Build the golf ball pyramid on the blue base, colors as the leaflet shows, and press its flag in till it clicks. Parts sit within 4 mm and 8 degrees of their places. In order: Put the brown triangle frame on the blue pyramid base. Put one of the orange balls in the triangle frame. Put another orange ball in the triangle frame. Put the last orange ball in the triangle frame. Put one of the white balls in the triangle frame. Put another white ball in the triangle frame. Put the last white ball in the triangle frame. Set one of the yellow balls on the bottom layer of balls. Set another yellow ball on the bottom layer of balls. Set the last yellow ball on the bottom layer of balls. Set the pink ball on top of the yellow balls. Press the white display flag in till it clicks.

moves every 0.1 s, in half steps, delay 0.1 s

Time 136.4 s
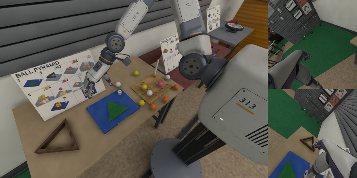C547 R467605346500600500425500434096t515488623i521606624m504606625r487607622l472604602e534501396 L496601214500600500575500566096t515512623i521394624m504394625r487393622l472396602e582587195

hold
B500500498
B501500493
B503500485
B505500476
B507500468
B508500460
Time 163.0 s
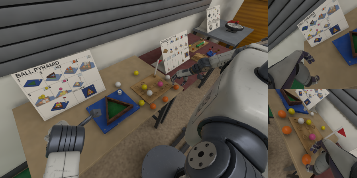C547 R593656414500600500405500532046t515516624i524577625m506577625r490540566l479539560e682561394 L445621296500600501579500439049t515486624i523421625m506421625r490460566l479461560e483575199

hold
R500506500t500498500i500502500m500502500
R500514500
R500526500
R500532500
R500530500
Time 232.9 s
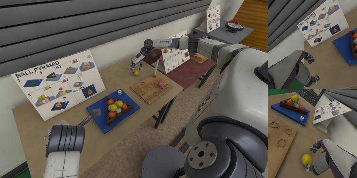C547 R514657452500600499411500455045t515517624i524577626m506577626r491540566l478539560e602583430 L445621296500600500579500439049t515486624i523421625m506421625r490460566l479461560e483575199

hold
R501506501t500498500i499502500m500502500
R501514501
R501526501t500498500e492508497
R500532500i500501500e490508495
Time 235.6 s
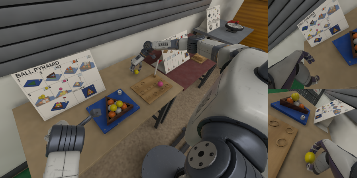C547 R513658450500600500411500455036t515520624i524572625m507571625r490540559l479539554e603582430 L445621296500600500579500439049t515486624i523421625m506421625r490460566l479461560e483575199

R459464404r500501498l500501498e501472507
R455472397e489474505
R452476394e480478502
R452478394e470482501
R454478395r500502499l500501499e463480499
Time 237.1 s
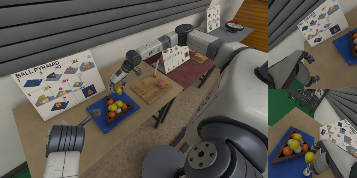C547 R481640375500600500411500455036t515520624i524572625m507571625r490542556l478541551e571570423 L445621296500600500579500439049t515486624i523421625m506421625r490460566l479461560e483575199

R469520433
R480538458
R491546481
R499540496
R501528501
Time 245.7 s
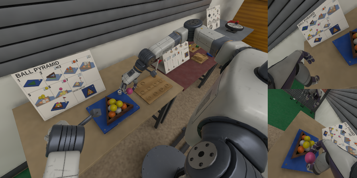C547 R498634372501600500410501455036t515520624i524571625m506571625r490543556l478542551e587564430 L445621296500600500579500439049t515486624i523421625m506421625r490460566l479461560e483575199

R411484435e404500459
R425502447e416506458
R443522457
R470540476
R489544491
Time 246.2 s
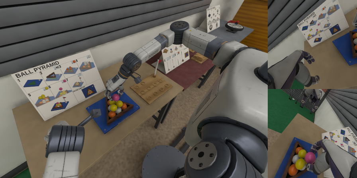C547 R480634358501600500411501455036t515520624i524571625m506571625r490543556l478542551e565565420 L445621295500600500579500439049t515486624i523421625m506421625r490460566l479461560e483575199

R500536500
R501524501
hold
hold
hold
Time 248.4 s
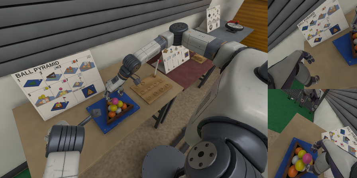C547 R481632359500600500409500458045t515517624i524577625m506578625r490541564l478539557e565567420 L445621296500600500579500439049t515486624i523421625m506421625r490460566l479461560e483575199

R568462581500536500500r500499501l500500502e592474545
R578472591500538500500r500499501e605484544
R581482592500538500500e606490537
R581484592499538499500r500500501e611492530
R579484590499538499500r500500501e613492523
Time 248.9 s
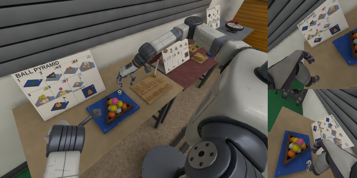C547 R500624381500600500401500490045t515517624i524577625m506578625r490540565l478539560e591560431 L445621296500600501579500439049t515486624i523421625m506421625r490460566l479461560e483575199

R579486593501538499500e611494516
R581486594501538499500e607496506
R579486593501538499500e605494500
R578486591499538499500e608496495
R579484593500540500500e606496488
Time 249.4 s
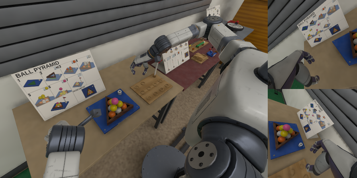C547 R517621402500600500402500519045t515517624i524577625m506578625r490540566l478539560e613559433 L445621296500600501579500439049t515486624i523421625m506421625r490460566l479461560e483575199

R581486592500540500500
R579486590501538499500
R578486591500538497500
R579484593500538497500
R579488593500538500500
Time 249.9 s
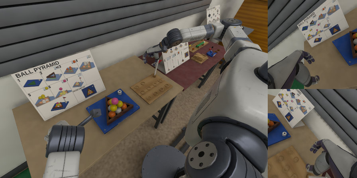C547 R536617425500600500413500550045t515517624i524577625m506578625r490540566l478539560e637559429 L445621296500600501579500439049t515486624i523421625m506421625r490460566l479461560e483575199

R578492589500538500500
R568502578500534500500
R556514565501530499500
R536524543501520499500
R518526522
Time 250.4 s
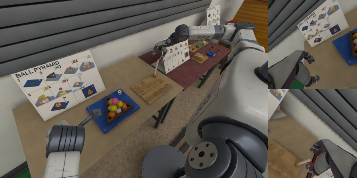C547 R553618445500600500432500573045t515517624i524577625m506578625r490540566l478539560e653561421 L445621296500600500579500439049t515486624i523421625m506421625r490460566l479461560e483575199

R505520506
R500512500
R500504500500502500500
hold
hold
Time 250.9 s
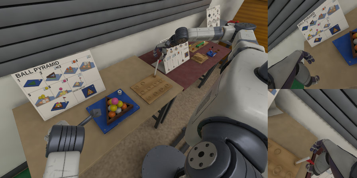C547 R554621445500600500433500574045t515517624i524577625m506578625r490540566l478539560e653561421 L445621296500600500579500439049t515486624i523421625m506421625r490460566l479461560e483575199

R499506499t500506501i500495501m500494500
R499514499t500512501i500489501m500488500
R500532500t500512500i500489500m500488500
R500544500500502500500t500504499i500497499m500497499
R500550500t501510497i499495498m500495498r500500498l501500498
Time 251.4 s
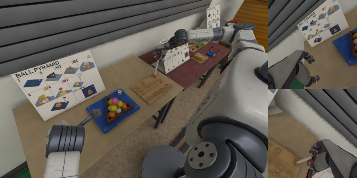C547 R554625445500600500433500574024t515527625i524566625m506566626r490540566l478539560e653562422 L445621296500600500579500439049t515486624i523421625m506421625r490460566l479461560e483575199

R500546500t500503499i500498500m500498499r500500499l501500500
R500536500t501509498i499494499m500494499r500500498l501500498
R500522500t501512496i499493498m500493498r500500497l500500497
R500510500t501514496i499493498m500493498l500500497
Rt499492503i501505502m500503502r500500502l500500502
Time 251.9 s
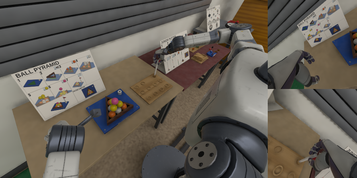C547 R554633445500600500434500575005t516540621i523559623m506560623r490540563l479539556e651563423 L445621296500600500579500439049t515486624i523421625m506421625r490460566l479461560e483575199

Rt499493502i501504501m500502501r500500503l500500502
Rt499497501i500502501m500500501r500501499l500500499
Rt500496501i500501501m500502501r500500501l500500501
Rt500496501i500501501
Rl500500502
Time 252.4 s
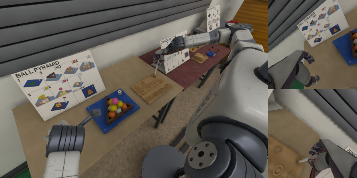C547 R554634445500600500434500575015t515533624i523564625m506562625r490540564l479539558e651563423 L445621296500600500579500439049t515486624i523421625m506421625r490460566l479461560e483575199

Rt500503501i498497500m498496500
Rt501510499i498492498m498492497
Rt501511499
Rt502513497i499492497m500493496
Rt502514496i499492497m500493496
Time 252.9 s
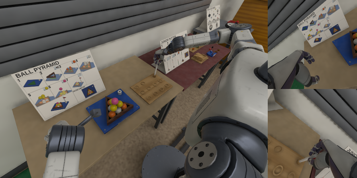C547 R554634445500600500434500575004t516538624i522558624m504557623r490540566l478539559e651563423 L445621296500600500579500439049t515486624i523421625m506421625r490460566l479461560e483575199

Rt502516494m500493496
Rt501517494
hold
Rt500515494
hold
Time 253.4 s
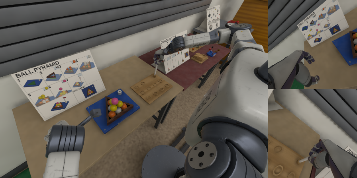C547 R554634445500600500434500575001t517540624i521558624m504556622r490540566l478539559e651563423 L445621296500600500579500439049t515486624i523421625m506421625r490460566l479461560e483575199

hold
R500490500
R500476500
R494452497
R486438491500498500500
R458442470500494500500e473486515 Le500500500
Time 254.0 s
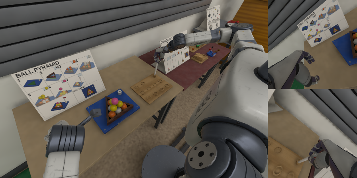C547 R553628445500600500434500575001t517540624i521558624m504556622r490540566l478539559e652562422 L445621296500600500579500439049t515486624i523421625m506421625r490460566l479461560e483575199

R429458448500490500500
R409476435500488500500
R404488431500488500500
R403494429500488500500
R404494431500488500500e392490528
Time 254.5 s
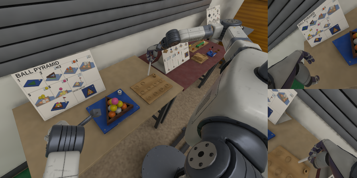C547 R533620430500600500427500568001t517541624i521558624m504556622r490540566l478539559e633560430 L445621296500600500579500439049t515486624i523421625m506421625r490460566l479461560e483575199

R404496431500488500500e385488521
R403494429500488500500e388488515
R404496431500488500500e388496507
R404494431501488501500e385496498
R404496431501488501500e388496492
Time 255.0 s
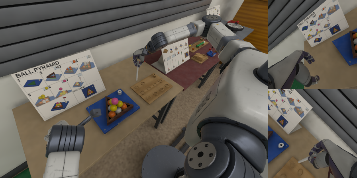C547 R512619414500600500421500561001t517541624i521558624m504556622r490540566l478539559e610558433 L445621296500600500579500439049t515486624i523421625m506421625r490460566l479461560e483575199

R404496431499488501500e389496484
R406498432499488501500
R413506437500490500500
R427514445501490501500
R445520459501492501500
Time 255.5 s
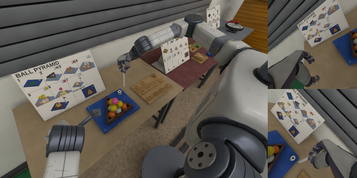C547 R490619398500600500416500554001t517541624i521558624m504556622r490540566l478539559e584558429 L445621296500600500579500439049t515486624i523421625m506421625r490460566l479461560e483576199

R470522476
R488520490
R499514499
hold
hold
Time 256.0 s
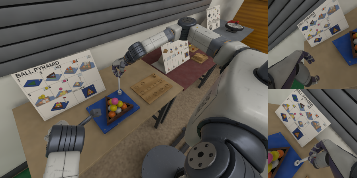C547 R484623394499600501414499551001t517541624i521558624m504556622r490540566l478539559e575561426 L445621296500600500579500439049t515486624i523421625m506421625r490460566l479461560e483575199

R500500500
hold
R500502500499502499500
R500506500497510500500
R501508499497516500500e490500495
R501510499497518500500
R500506500497514500500
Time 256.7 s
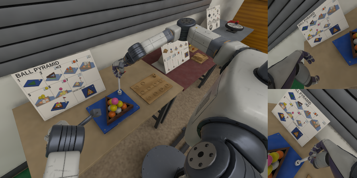C547 R484624393499600499418500557001t517541624i521558624m504556622r490540566l478539559e574562425 L445621296500600500579500439049t515486624i523421625m506421625r490460566l479461560e483575199

R499506499
R500500500500504500500
hold
hold
R501502499
R501504499
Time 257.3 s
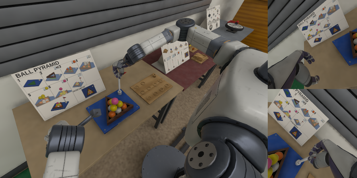C547 R484625393499600498421501562001t517541624i521558624m504556622r490540566l478539559e573562425 L445621296500600500579500439049t515486624i523421625m506421625r490460566l479461560e483575199

R501508499
R500510500
R500512500
R500510500
R500508500
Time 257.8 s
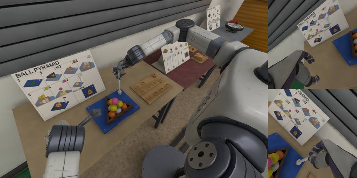C547 R484627393499600498421501562001t517541624i521558624m504556622r490540566l478539559e573563424 L445621296500600500579500439049t515486624i523421625m506421625r490460566l479461560e483575199

hold
hold
hold
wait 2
R500506500
R500514500
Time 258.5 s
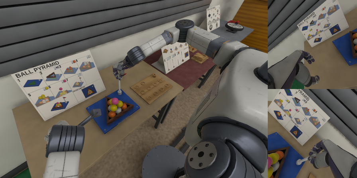C547 R484628393499600498421501562001t517541624i521558624m504556622r490540566l478539559e573564424 L445621296500600500579500439049t515486624i523421625m506421625r490460566l479461560e483575199

R500524500
R500528500
R500530500
R500530500
R501536501e499510499
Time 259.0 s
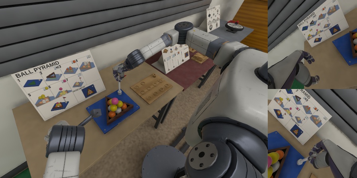C547 R484632393499600499421500562001t517540623i521558624m504556621r490540566l478539559e573566424 L446621295500600501579501439049t515486624i523421625m506421625r490460566l479461560e483575199

R501540501
Ri499494498m501496499
R501528501m501496499
hold
Rm500497499
hold
R500518500
R501508501
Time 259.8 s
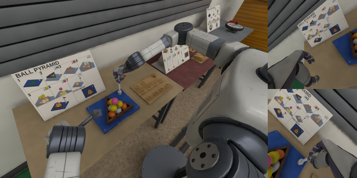C547 R484635393498600499421499561000t519541623i521557624m503554619r490540565l478539559e572567424 L446621295500600501579501439049t515486624i523421625m506421625r490460566l479461560e483575199

R501500501
R501492501m500498499
R499488501
hold
Rm501496498
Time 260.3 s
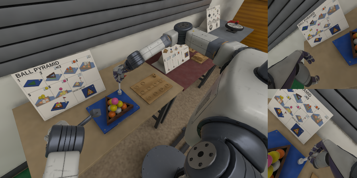C547 R484634393500600498421501561000t519541623i521558624m503555620r490540566l478539559e572567424 L445621296500600500579500439049t515486624i523421625m506421625r490460566l479461560e483575199

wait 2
Rt499510496i499495498m501497498
Rt499504499i500498500m500499500
Rt500499500i500501500m500501500
Rt500497500i500503500m499503500
Rt500496500i500505500m499505500
Rt497478500i501518501m500521503
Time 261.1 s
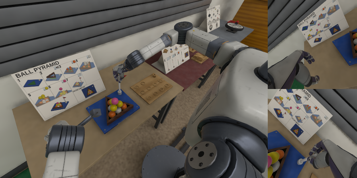C547 R484633393499600498421501562004t519538624i521559624m503557621r490540566l478539559e572566424 L445621296500600500579500439049t515486624i523421625m506421625r490460566l479461560e483575199

Rt496474500i502515501m501518504
Rt497482500m502512503
Rt498494500m503504501
Rt499501500i501501500m503501501
hold
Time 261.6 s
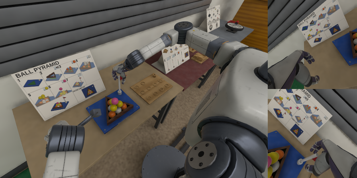C547 R484633393499600498421501562045t516515624i523576625m504575625r490540566l478539559e572566424 L445621296500600500579500439049t515486624i523421625m506421625r490460566l479461560e483575199

hold
R500498500
R501490499m500501500
R500474500
R500450500
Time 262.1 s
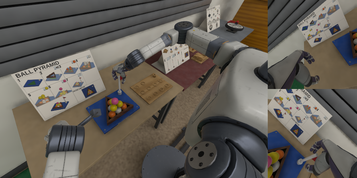C547 R484632393499600498421501562045t515517624i524576625m506577625r490540566l478539559e573566424 L445621296500600500579500439049t515486624i523421625m506421625r490460566l479461560e483575199

R503428500e508460506
R520412492e518448508 Le500500500
R543410484e531446512
R572432474
R589458469
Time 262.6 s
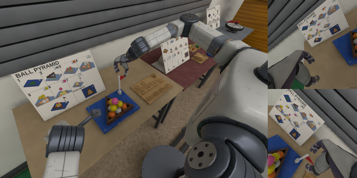C547 R489613391499600498421500562045t515517624i524576625m506577625r490540566l478539559e576557426 L445621296500600501579500439049t515486624i523421625m506421625r490460566l479461560e483575199

R590480467
R576490473
R551496482
R533498488
Re507492502
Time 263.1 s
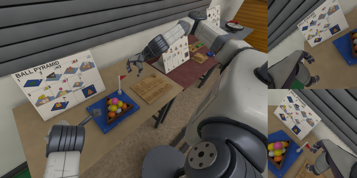C547 R507609385499600498421500562045t515517624i524576625m506577625r490540566l478539559e586554429 L445621296500600501579500439049t515486624i523421625m506421625r490460566l479461560e483575199

R506500497
hold
hold
hold
hold
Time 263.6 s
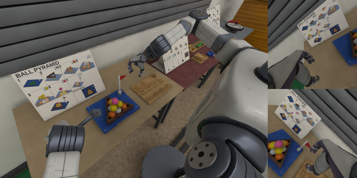C547 R509609385499600498421501562045t515517624i524576625m506577625r490540566l478539559e587553430 L445621296500600500579500439049t515486624i523421625m506421625r490460566l479461560e483575199

hold
hold
hold
hold
hold
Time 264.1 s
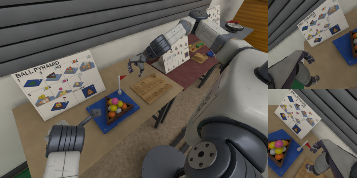C547 R509609385499600498421501562045t515517624i524576625m506577625r490540566l478539559e587553430 L445621296500600500579500439049t515486624i523421625m506421625r490460566l479461560e483575199

done
